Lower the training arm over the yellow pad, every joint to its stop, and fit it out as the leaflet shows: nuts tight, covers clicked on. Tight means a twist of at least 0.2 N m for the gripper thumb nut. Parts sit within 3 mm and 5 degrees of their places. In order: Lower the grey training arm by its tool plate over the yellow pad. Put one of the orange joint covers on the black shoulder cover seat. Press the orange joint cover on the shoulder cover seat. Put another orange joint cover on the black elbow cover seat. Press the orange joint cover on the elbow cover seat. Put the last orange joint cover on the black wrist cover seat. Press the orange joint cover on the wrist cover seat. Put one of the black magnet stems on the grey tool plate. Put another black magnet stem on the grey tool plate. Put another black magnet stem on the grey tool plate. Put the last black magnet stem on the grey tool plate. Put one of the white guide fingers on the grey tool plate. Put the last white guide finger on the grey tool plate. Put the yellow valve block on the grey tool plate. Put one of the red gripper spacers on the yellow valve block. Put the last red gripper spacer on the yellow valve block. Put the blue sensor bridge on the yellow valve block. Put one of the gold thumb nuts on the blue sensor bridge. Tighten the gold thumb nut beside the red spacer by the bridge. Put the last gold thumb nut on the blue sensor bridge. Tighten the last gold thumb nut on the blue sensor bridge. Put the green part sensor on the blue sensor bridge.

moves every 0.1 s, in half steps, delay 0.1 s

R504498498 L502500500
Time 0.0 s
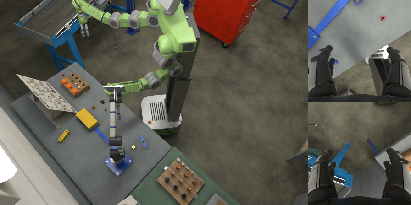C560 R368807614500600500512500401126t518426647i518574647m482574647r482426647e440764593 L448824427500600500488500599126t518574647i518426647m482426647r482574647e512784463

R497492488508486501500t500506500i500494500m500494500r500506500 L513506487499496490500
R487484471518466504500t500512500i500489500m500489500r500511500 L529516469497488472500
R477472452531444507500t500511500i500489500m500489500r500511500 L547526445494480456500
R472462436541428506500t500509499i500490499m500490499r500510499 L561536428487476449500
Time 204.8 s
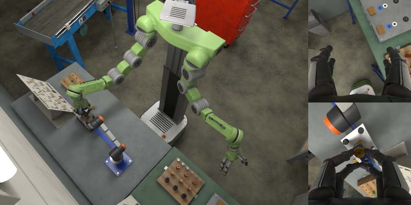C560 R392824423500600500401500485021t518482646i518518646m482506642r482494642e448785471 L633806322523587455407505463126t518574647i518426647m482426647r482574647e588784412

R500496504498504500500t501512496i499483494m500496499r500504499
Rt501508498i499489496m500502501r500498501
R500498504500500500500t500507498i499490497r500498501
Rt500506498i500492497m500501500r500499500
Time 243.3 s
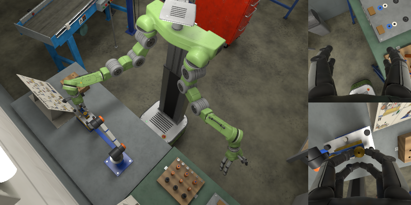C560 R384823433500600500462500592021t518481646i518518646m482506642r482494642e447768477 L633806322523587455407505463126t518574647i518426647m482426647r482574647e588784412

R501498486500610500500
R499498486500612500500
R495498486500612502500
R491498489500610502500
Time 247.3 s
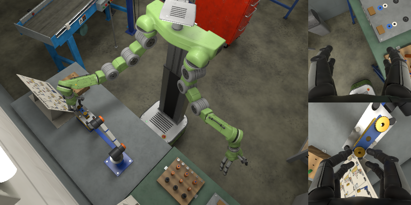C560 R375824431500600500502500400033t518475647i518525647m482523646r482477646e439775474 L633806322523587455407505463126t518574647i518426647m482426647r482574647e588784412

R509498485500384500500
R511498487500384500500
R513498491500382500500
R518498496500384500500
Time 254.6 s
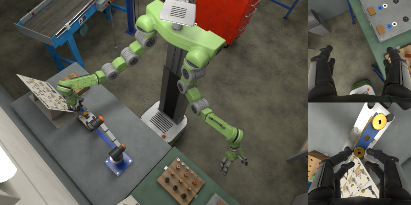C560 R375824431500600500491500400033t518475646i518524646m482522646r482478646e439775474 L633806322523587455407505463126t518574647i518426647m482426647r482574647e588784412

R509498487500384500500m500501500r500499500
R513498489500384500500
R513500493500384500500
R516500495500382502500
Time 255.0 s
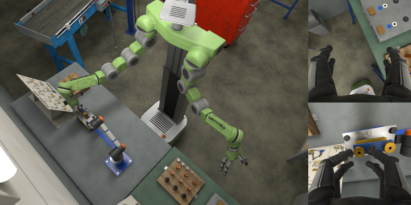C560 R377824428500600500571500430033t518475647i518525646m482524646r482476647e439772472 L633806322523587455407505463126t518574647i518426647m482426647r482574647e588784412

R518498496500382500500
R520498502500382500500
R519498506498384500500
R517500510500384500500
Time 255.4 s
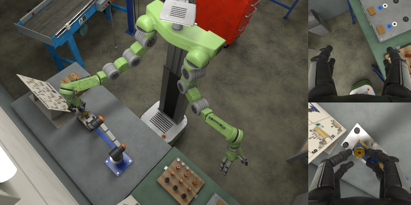C560 R380824427500600500600500499033t518475647i518525646m482524646r482476646e442773472 L633806322523587455407505463126t518574647i518426647m482426647r482574647e588784412

R515498513500382500500
R513498515500382500500
R510500517500384500500
R506500520500384500500
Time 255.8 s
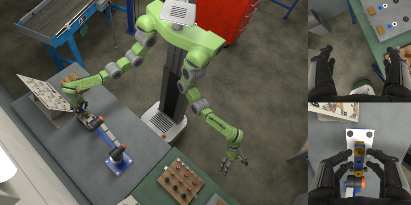C560 R384824429500600500555500583033t518475647i518525646m482524646r482476646e445773474 L633806322523587455407505463126t518574647i518426647m482426647r482574647e588784412

R502498522500382500500
R498498520500384500500
R496500518500386500500
R492498517500396500500
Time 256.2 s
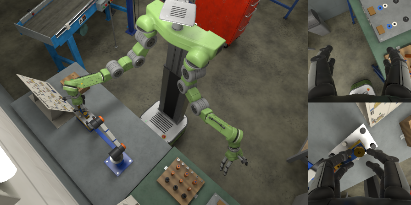C560 R384824432500600500471500596033t518475647i518525646m482524646r482476646e447771477 L633806322523587455407505463126t518574647i518426647m482426647r482574647e588784412

R491500515500412500500
R495498509500448500500
R498500504500482500500
R500498502
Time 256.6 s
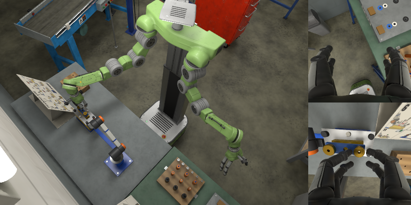C560 R383824435500600500421500561033t518475647i518525646m482524646r482476646e446768478 L633806322523587455407505463126t518574647i518426647m482426647r482574647e588784412

R502498502500500500500
hold
R500500504500498500500t500503500i500498500m500498500r500503500
R498500504500488500500t500508500i500492500m500492500r500508500
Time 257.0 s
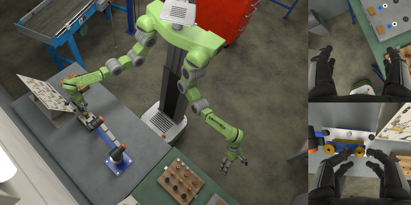C560 R383824435500600500420500560033t518475647i518525646m482524646r482476646e446768478 L633806322523587455407505463126t518574647i518426647m482426647r482574647e588784412

R498500504500480500500t500511500i500489500m500489500r500511500
R500498504500484500500t500502499i500497499m500496499r500504499
Rt500505497i500492497m500493497r500507497
R500500504t500510495i500484493m500488494r500512494
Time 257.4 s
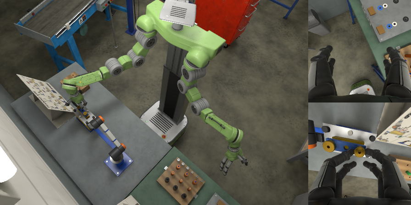C560 R382824435500600500414500551024t518481647i518520647m482516646r482484646e446768478 L633806322523587455407505463126t518574647i518426647m482426647r482574647e588784412

R500498502500508500500t500512495i500481492m500486494r500514494
R506498497500546500500t500514495i500480492m500488495r500512495e502498498 Le500502498
R511498493500588500500m500493498
R511498489500606500500i500481493r500506498
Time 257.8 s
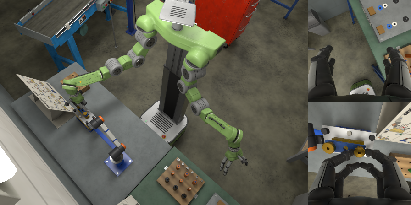C560 R383824435500600500422500563021t518481646i518519646m482506642r482494642e446768478 L633806322523587456407505463126t518574647i518426647m482426647r482574647e588785412

R507498487500610500500
R505498487500612500500
R501498486500610502500
R497498486500610502500
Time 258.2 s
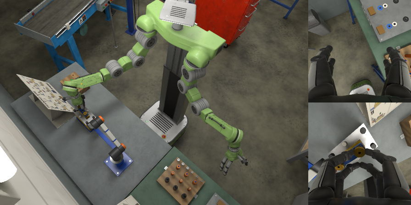C560 R384824431501600500492500600021t518482646i518519646m482506642r482494642e446771476 L633806322523587456407505463126t518574647i518426647m482426647r482574647e588785412

R495498488498610500500
R491498491498610500500
R489498491500610500500
R487498493500612500500
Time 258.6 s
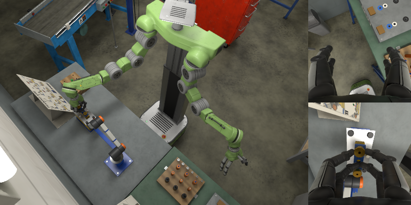C560 R383824428500600500568500574021t518482646i518519646m482506642r482494642e445773474 L633806322523587455407505463126t518574647i518426647m482426647r482574647e588785412

R486498497500612500500
R484498502500610500500
R484498505500610500500
R485498507500612500500
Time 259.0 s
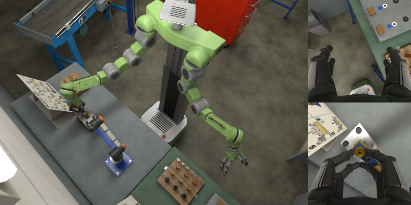C560 R380824427500600500600500510021t518482646i518519646m482506642r482494642e441772472 L633806322523587455407505463126t518574647i518426647m482426647r482574647e588785412

R487498511500612500500
R489498513500610502500
R491498515500610500500
R494498519500610500500
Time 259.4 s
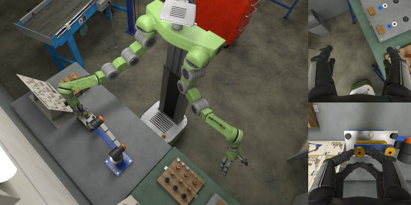C560 R376824428500600500567500426021t518482646i518519646m482506642r482494642e439773472 L633806322523587455407505463126t518574647i518426647m482426647r482574647e588785412

R498498518500610500500
R502498520500612500500
R504498520500610500500
R508498517500610500500
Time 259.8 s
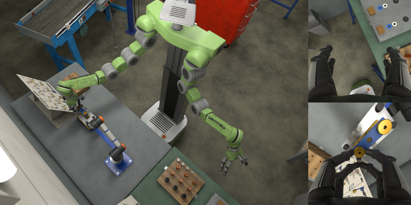C560 R375824432500600500490500401021t518482646i518519646m482506642r482494642e439775474 L633806322523587455407505463126t518574647i518426647m482426647r482574647e588785412

R510498517500610500500
R513498515500610500500
R515498513500610500500
R517498508500610500500
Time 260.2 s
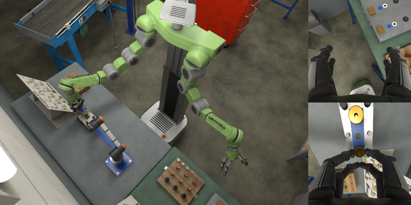C560 R377824435500600500420500440021t518482646i518519646m482506642r482494642e440779476 L633806322523587455407505463126t518574647i518426647m482426647r482574647e588785412

R517498506500602500500
R510498503500564500500
R504498502500524500500
hold
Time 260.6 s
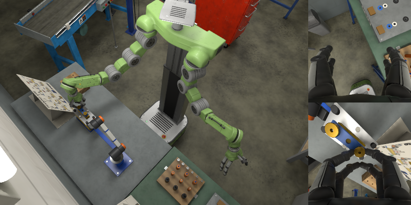C560 R380824436500600500400500505021t518482646i518519646m482506642r482494642e442783476 L633806322523587455407505463126t518574647i518426647m482426647r482574647e588785412

hold
hold
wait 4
R500496502498498500500t500507498i500490497m500497499r500503499
R500496502498496500500t500501500i500499500m500499500r500501500
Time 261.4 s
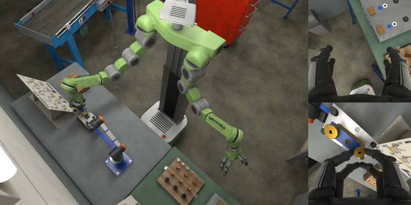C560 R380824436500600500400500506021t518482646i518519646m482506642r482494642e442783476 L633806322523587455407505463126t518574647i518426647m482426647r482574647e588785412

R500498502500490500500t500499500i500501500m500501500r500499500
R498498502500478500500t500499500i500501500m500502500r500498500
R492498501500442500500t500498500i500502500m500502500r500498500
R486498499500406500500t500498500m500503500r500497500
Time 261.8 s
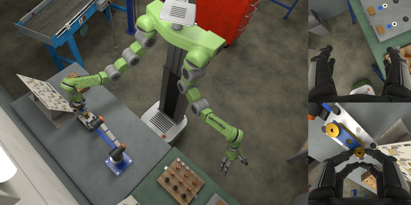C560 R380824435500600500400500497025t518480647i518521647m482507643r482492643e442782476 L633806322523587455407505463126t518574647i518426647m482426647r482574647e588785412

R486500497500390500500t500495500i500504500m500511502r500489502
R487500495500386500500t501497500i500502500m500513503r500487503
R489498491500386500500m500512503r500489503
R493498487498386500500r500493502
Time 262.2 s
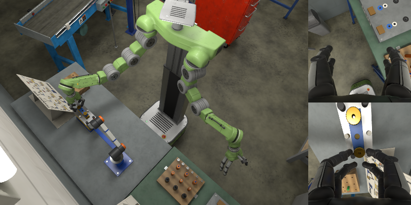C560 R377824434500600500430500428032t518475647i518524647m482516644r482483644e440778475 L633806322523587455407505463126t518574647i518426647m482426647r482574647e588785412

R499500486498386500500i500501500m500504501r500496501
R501498486500386500500
R503496486500386502500
R507498485500386500500m500501500r500499500
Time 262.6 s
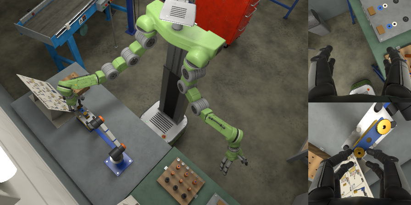C560 R376824431500600500509500400033t519475647i518524647m482523646r482477646e439774473 L633806322523587455407505463126t518574647i518426647m482426647r482574647e588785412

R511500489500386500500
R513498491498386500500
R516500495500386500500
R516498496500386500500
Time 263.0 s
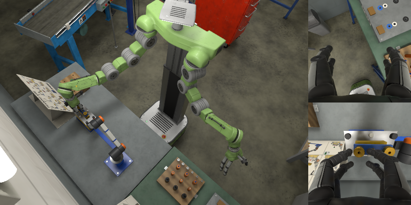C560 R377824427500600500581500441033t519475647i518525647m482524646r482476646e440772472 L633806322523587455407505463126t518574647i518426647m482426647r482574647e588785412

R518498500500386500500
R518498504500388500500
R519500508500388500500
R517498510500386500500
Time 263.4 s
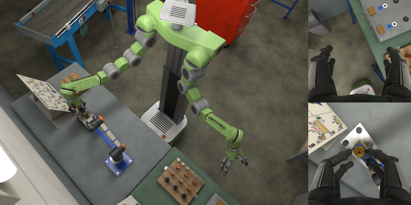C560 R381824427500600500597500522033t519475647i518525647m482524646r482476646e442773472 L633806322523587456407505463126t518574647i518426647m482426647r482574647e588785412

R513498515500386500500
R510498517500386500500
R508500519500386500500
R504500520500386500500
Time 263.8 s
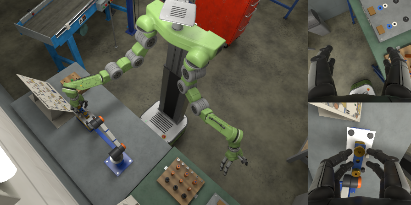C560 R384824429500600500547500588033t519475647i518525647m482524646r482476646e446773474 L633806322523587456407505463126t518574647i518426647m482426647r482574647e588785412

R500500520500386500500
R498498518500388498500
R496498516500398500500
R493498515500414500500
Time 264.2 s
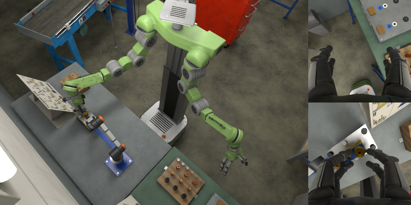C560 R384824433500600500464500593033t519475647i518525647m482524646r482476646e447771477 L633806322523587455407505463126t518574647i518426647m482426647r482574647e588785412

R497500508500448500500
R498498504
hold
hold
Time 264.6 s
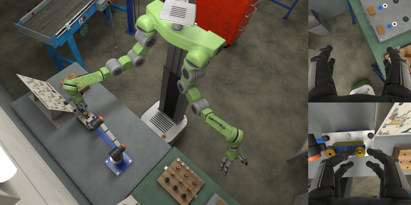C560 R383824434500600500430500571033t519475647i518525647m482524646r482476646e447769478 L633806322523587455407505463126t518574647i518426647m482426647r482574647e588785412

R500500504500488500500t500503500i500497500m500498500r500502500
R499500506500478500500t500509500i500491500m500492500r500508500
R499498506500484500500t500507500i500494500m500494500r500506500
Rt500509497i500487496m500487496r500513496
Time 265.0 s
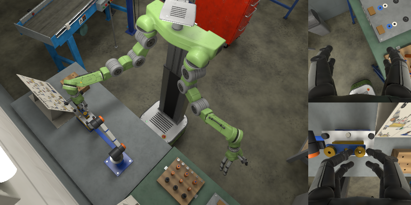C560 R383824434500600500424500565027t519479647i518522647m482522646r482478646e447768478 L633806322523587455407505463126t518574647i518426647m482426647r482574647e588785412

Rt500520491i500471486m500473487r500527487
R502498502500508500500t500530483i500457473m500462476r500539476
R506498495500548500500t500531482i500457472m500470479
R509498491500592500500t500533482i500455471m500471481r500529481
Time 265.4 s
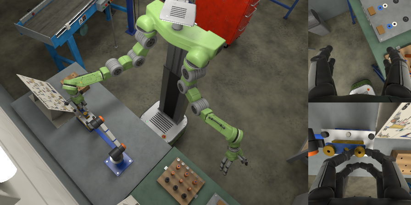C560 R383824434500600500424500565019t519483646i518518646m482505641r482495641e447768478 L633806322523587456407505463126t518574647i518426647m482426647r482574647e588785412

R509496487498612500500t500532482
R505496485498616500500
R501496486500616500500
R499496486500616500500
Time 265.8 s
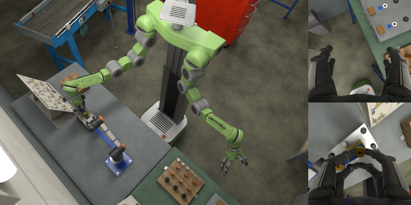C560 R384824431500600500490500600019t519483646i518518646m482505641r482495641e447772476 L633806322523587456407505463126t518574647i518426647m482426647r482574647e588785412

R495496486500616500500
R491496489500616502500
R489496491500618502500
R487496495500618500500
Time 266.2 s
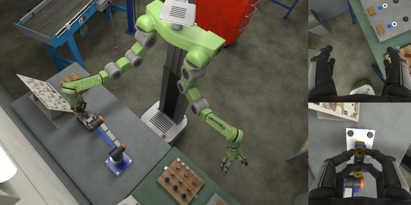C560 R383824428500600500570500572019t519483646i518518646m482505641r482495641e444773473 L633806322523587455407505463126t518574647i518426647m482426647r482574647e588785412

R486496497498616500500
R484496502500616502500
R484496505500616500500
R485496509500616500500
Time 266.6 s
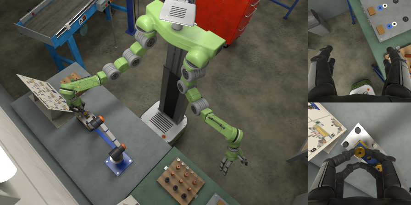C560 R379824427500600500600500492019t519483646i518518646m482505641r482495641e441773472 L633806322523587455407505463126t518574647i518426647m482426647r482574647e588785412

R487496511500618500500
R489496515500618500500
R494496517500616500500
R496496518500614500500
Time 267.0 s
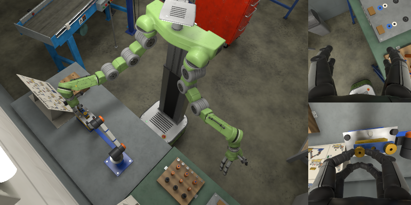C560 R376824429500600500558500418019t519483646i518518646m482505641r482495641e439773472 L633806322523587455407505463126t518574647i518426647m482426647r482574647e588785412

R500496516500602500500
R501496514500584500500
R503496510500562500500
R503496508500540500500
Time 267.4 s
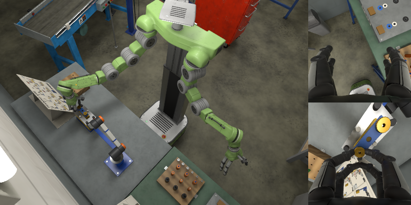C560 R375824432500600500487500401019t518483646i518518646m482505641r482495641e439776474 L633806322523587455407505463126t518574647i518426647m482426647r482574647e588785412

R502496504500520500500
hold
R502496502500502500500
hold
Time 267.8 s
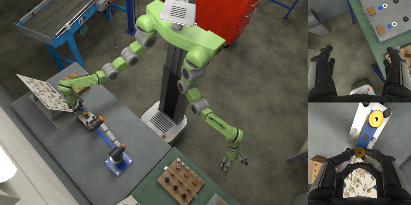C560 R376824433500600500469500405019t518483646i518518646m482505641r482495641e439777474 L633806322523587455407505463126t518574647i518426647m482426647r482574647e588785412

R502496502500502500500
R502496502500508500500
R502496504500516500500
R502496504500524500500
R502496504500526500500
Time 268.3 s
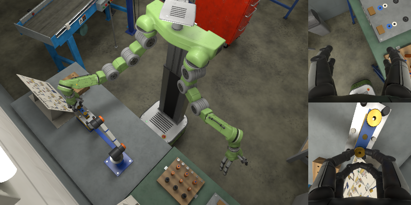C560 R376824433500600500462500408019t518483646i518518646m482505641r482495641e439777474 L633806322523587455407505463126t518574647i518426647m482426647r482574647e588785412

R502496504498518500500
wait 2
R502494502t501525488i499464481m500477486r500523486
Rt500509497i500487496m500492496r500508496
Rt500499500i500500501m500500501r500500501
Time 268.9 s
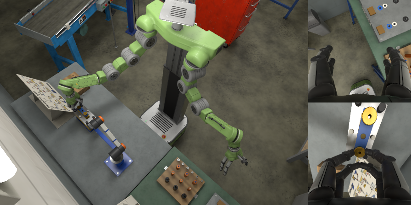C560 R376824433499600500453500412019t518483646i518518646m482505641r482495641e440778475 L633806322523587455407505463126t518574647i518426647m482426647r482574647e588785412

Rt500499500i500501500m500501500r500499500
Rt500499499i500501499m500501499r500499499
R500494502t500499499i500502499m500501499r500499499
R500476504t500496500i500504500m500507501r500493501
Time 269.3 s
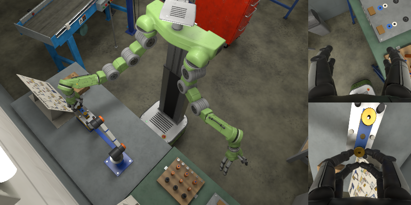C560 R376824433499600500452499412024t517480646i518520647m482507642r482493642e440777475 L633806322523587455407505463126t518574647i518426647m482426647r482574647e588785412

R499458510502500500500t501495500i500504500m500511503r500488503
R489460533502500504500t501497500m500512504r500487504
R477476556503498506500t501500500i500501500m500510503r500490503
R466496584505498508500r500494502
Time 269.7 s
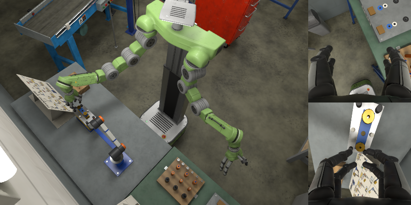C560 R375817436498600500452499412032t518475646i518524646m482517644r482483644e439775476 L633806322523587456407505463126t518574647i518426647m482426647r482574647e588785412

R458512604505498510500m500504501
R452524613505496512500r500498501
R452528613507496511500
R452528613507498511500
